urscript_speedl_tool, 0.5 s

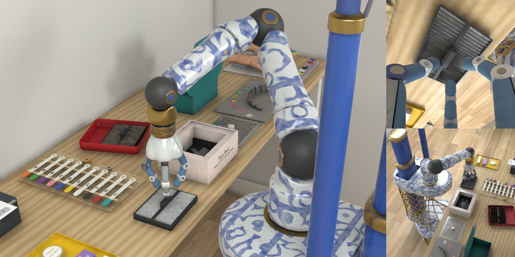R -81 740 1086, 0 100 1, 89 0 -46, 37, tips 0 -26 146, 23 13 146, -23 13 146. Base. Camera 815, -1 47 88, 100 2 0

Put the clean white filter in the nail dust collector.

speedl(in_tool([-0.005, -0.001, 0.034, -0.01, 0.00, 0.00]), a=5)
rq_move(188)
set_thumb([0.000, 0.000, 0.000])
set_index([0.000, 0.000, 0.000])
set_middle([0.000, 0.000, 0.000])
set_base([0.000, 0.000, 0.000])
